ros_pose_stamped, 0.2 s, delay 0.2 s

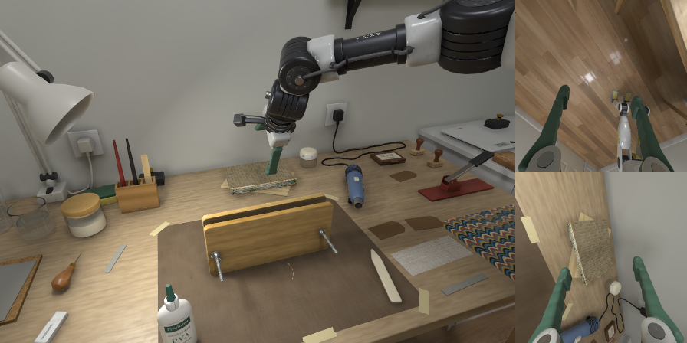R 834 -579 157, 46 -49 -74, 51 -54 67, 124. L 521 401 330, 0 0 -100, 0 -100 0, 124. Camera 475 117 517, 43 -76 -49, -88 -48 -2
right_pose: {position: {x: 0.8336, y: -0.5791, z: 0.1569}, orientation: {x: 0.867, y: 0.345, z: 0.132, w: 0.334}}
right_gripper: {position: 0.1240}
left_pose: {position: {x: 0.5210, y: 0.4008, z: 0.3304}, orientation: {x: 1.000, y: 0.000, z: 0.000, w: 0.000}}
left_gripper: {position: 0.1240}

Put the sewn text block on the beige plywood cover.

right_pose: {position: {x: 0.8325, y: -0.5781, z: 0.1648}, orientation: {x: 0.868, y: 0.345, z: 0.130, w: 0.333}}
left_pose: {position: {x: 0.5211, y: 0.4009, z: 0.3304}, orientation: {x: 1.000, y: 0.000, z: 0.000, w: 0.000}}
